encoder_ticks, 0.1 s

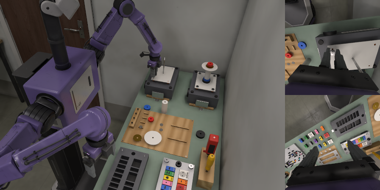R joints 159 79 48 123 64 134 -170, 369 -330 374, 0 0 -100, 29 96 0, 94. L joints 154 27 -38 114 2 -34 -48, 345 516 143, 0 0 -100, 29 96 0, 18. Torso joints 781. Base. Camera 628 -732 1092, -21 72 -66, 96 29 1
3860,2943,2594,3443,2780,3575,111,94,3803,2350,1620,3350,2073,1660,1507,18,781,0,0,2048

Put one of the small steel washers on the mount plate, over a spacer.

3860,2944,2593,3443,2780,3576,110,94,3777,2370,1628,3345,2063,1692,1499,0,781,0,0,2048
